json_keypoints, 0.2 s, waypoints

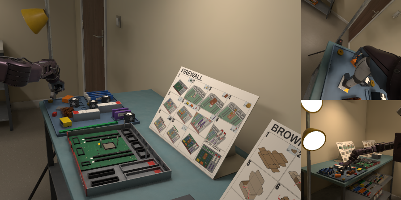R 473 216 58, 0 0 -100, 27 96 0, 32, tips 13 9 92, 13 70 92, 5 37 62, -8 34 55, -18 33 50. Base. Camera 530 -1205 554, 27 90 -34, 96 -28 4
{"arm": {"points": [472.9, 215.8, 178.0, 465.5, 190.4, 58.1, 479.5, 240.8, 57.9], "thumb": [12.7, 8.6, 91.8], "index": [12.6, 70.3, 92.2], "middle": [5.3, 36.7, 62.1], "ring": [-8.2, 33.7, 55.4], "little": [-17.9, 33.1, 50.0]}, "base": [0.0, 0.0, 0.000]}

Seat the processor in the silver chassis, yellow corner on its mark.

{"arm": {"points": [496.0, 180.4, 170.7, 488.8, 154.6, 50.8, 502.1, 205.2, 50.6], "thumb": [12.5, 8.1, 91.1], "index": [12.1, 69.8, 92.0], "middle": [5.3, 36.8, 62.7], "ring": [-8.3, 33.4, 56.0], "little": [-17.1, 33.2, 49.3]}}
